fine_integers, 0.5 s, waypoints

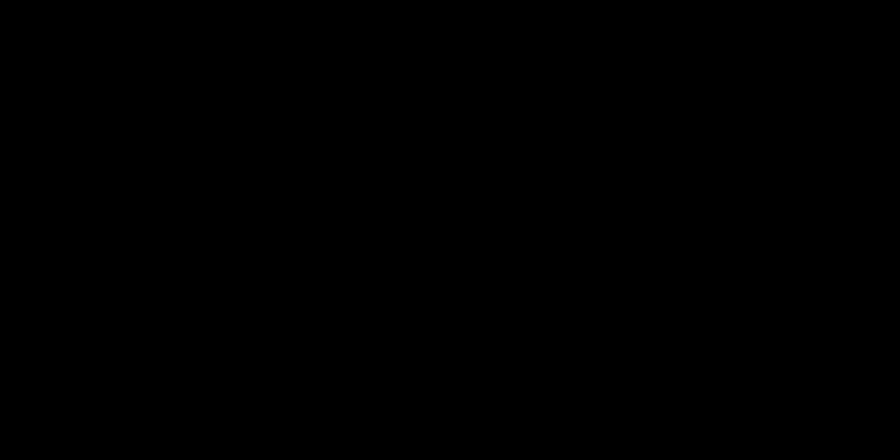R 354 38 1273, 0 0 -100, 0 100 0, 83, tips 0 -49 96, 0 49 97. L 522 216 1165, 84 -30 -45, -33 -94 0, 0, tips 0 -6 91, 0 -7 72. Camera 116 25 1351, 94 24 -25, 25 -97 0
35384,3845,127254,-19,-31411,35,8320,0,-4950,9645,0,4898,9687,52233,21594,116478,24945,-4225,15443,0,0,-639,9101,0,-696,7187

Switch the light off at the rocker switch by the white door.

35650,3831,127193,-19,-31405,22,8320,0,-4950,9645,0,4898,9687,52219,21797,116476,24888,-4236,15471,0,0,476,9903,0,-686,7190
